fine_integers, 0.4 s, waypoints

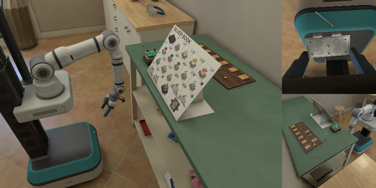R 348 57 454, -59 -3 -80, 5 -100 0, 79. Base. Camera 291 -1033 1506, 23 73 -64, 95 -31 -1
34774,5679,45439,29663,741,-9768,7935,0,0,0

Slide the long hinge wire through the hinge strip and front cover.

35885,4170,61062,29153,3546,-8929,7083,-13,0,0
